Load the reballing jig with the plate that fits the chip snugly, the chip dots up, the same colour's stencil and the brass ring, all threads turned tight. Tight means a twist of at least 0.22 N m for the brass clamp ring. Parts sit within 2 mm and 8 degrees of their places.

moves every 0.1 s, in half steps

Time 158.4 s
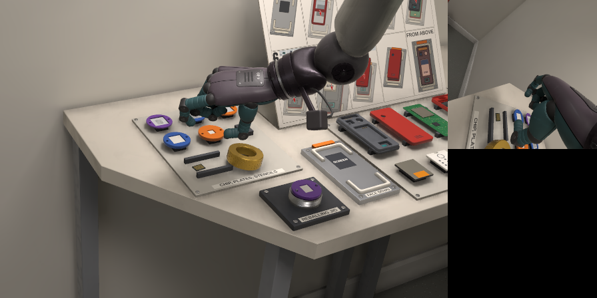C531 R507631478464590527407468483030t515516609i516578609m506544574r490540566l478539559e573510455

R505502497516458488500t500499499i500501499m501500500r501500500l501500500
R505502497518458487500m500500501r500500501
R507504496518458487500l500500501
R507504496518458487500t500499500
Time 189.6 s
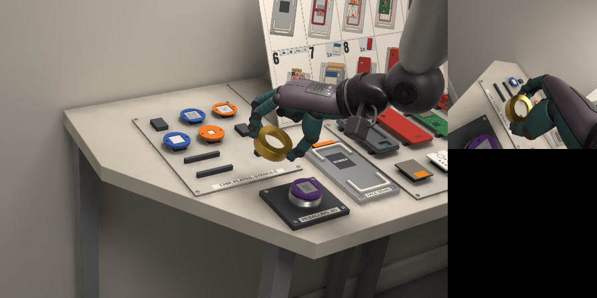C531 R534630473473593525416464541050t515514624i524579625m506580625r490541557l479540552e580504455

R545494451479482470500
R544504454472482466500r500502499l500501499
R542514457471484464500
R537524465473486468500
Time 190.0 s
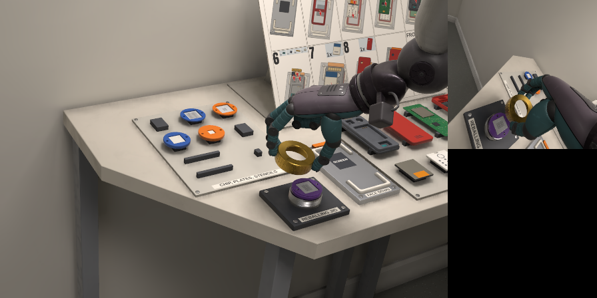C531 R542631465488599510408485535050t515514624i524579625m506580625r490543556l478542551e585497450

R526530474480488475500
R515526486485492483500
R507518493
hold
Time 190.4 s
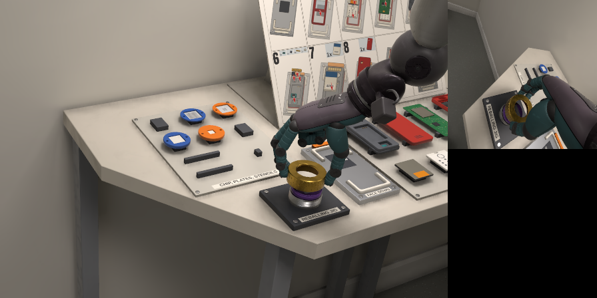C531 R545636461500600500405500531050t515514624i524579625m506580625r490543556l478542551e587497452

hold
hold
hold
R503504498
R506510499501500502500
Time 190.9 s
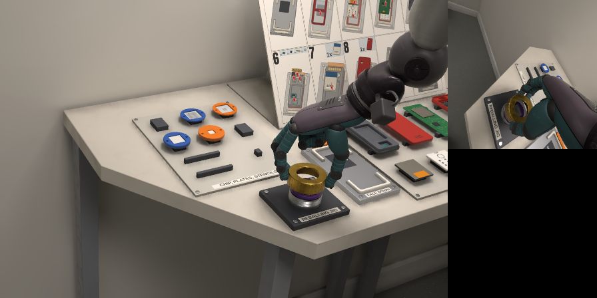C531 R546636461500600499405500531050t515514624i524579625m506580625r490543556l478542550e587498452

R506516499
R505516497
R503514498
R503510498
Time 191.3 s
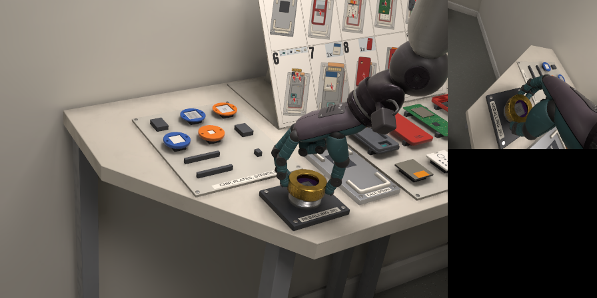C531 R546639461499600500405500531050t515514624i524579625m506580625r490543556l478542550e585500454

R502506499
hold
hold
hold
R502500499500534500500
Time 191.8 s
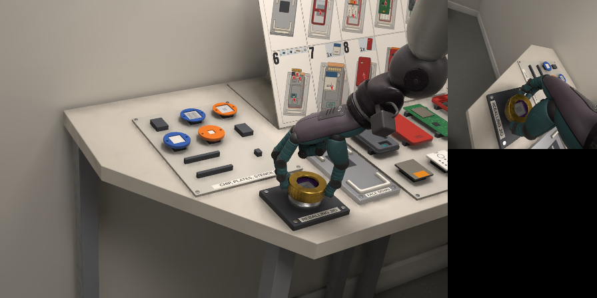C531 R546640461499600500405500531050t515514624i524579625m506580625r490543556l478542550e584501455

R502500499500566500500
R502500499500592500500
R502500499502604499500e391500405
R503500501502608499500
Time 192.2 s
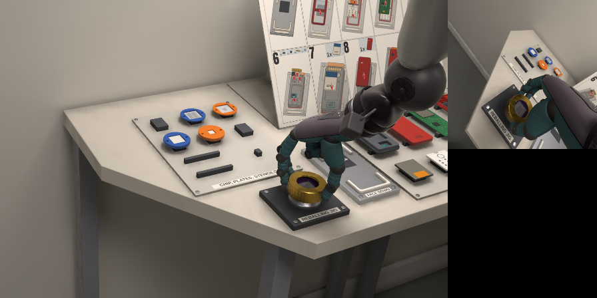C531 R546640461499600499426500568050t514514624i524579625m506580625r490543556l478542550e572501445

R503500501502608499500
R503500501502604499500
R503500501502590499500e424508382
R502500499502562499500
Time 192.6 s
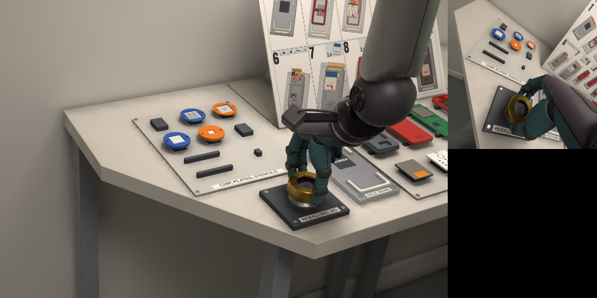C531 R546640461499600500476500597050t515514624i525579625m506579625r490543556l478542550e558501427

hold
R502500499500512500500
Rt503523496i498489499
hold
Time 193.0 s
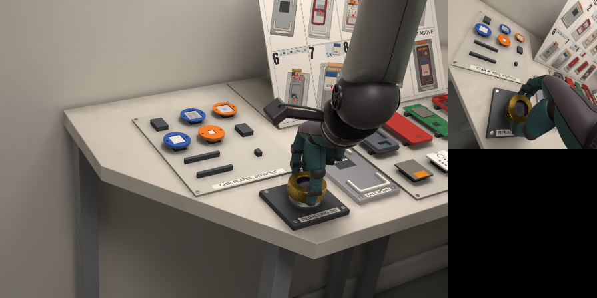C531 R546640461500600500489500599050t515514624i524579625m506579625r490543556l478542550e554502421

Rt503521497i498490499m500490499
Rt501509499i499495499m500496499
Rt499500500i501500500m500501500
Rt499498500i501502500m500503500
Rt499496500i500504500m500504500
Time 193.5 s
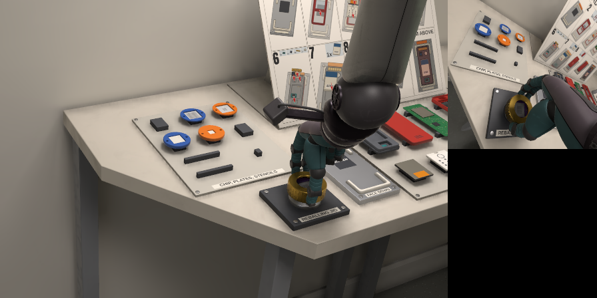C531 R546640461500600501489499599054t515512624i525580626m506581625r490543556l478542550e554502421

Rt500492500i499509500m500509500r500499502l500499501
Rm501506500r500498506l501498505
Rt500496500i500504500r500499504l500498504
Rr500497504l500500504
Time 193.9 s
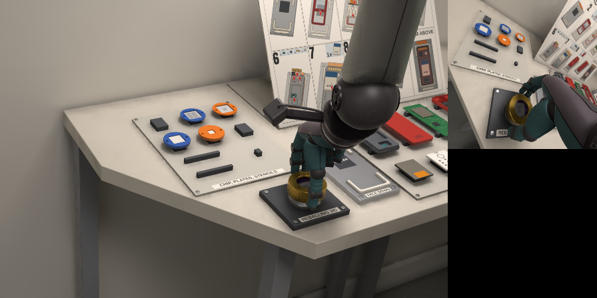C531 R546640461500600500489499599069t515504624i524589626m506588625r490541560l478540554e554502421

R494498506500498500500r500498504l500499504
R482498516500496500500t500501500l501499504
R469498526500492500500
R460498534500488500500r500501502
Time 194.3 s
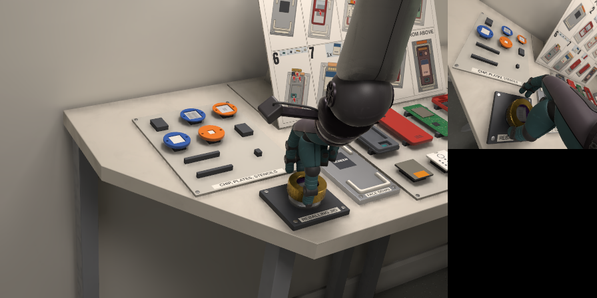C531 R543640463500600500487500599069t515504624i524589626m507588625r490539564l479539559e554502421

R463498542500484500500l500500501
R467498553500482500500t501504500
R484498562500480500500t499507501
R503498562500478500500
